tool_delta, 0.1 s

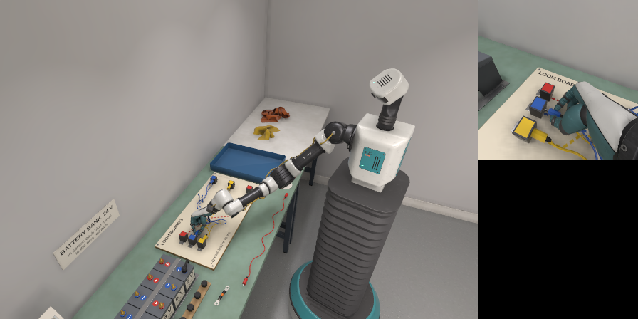R -216 1152 1003, -16 91 -39, -93 0 38, 3, tips 17 34 124, 16 59 125, 7 45 63, -10 43 56, -22 42 51. Base. Camera 1200, -1 58 81, 100 1 0

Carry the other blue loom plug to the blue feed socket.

R502500501500500500497t500507498i501493498m500500500r500500500l500500500 B500500500
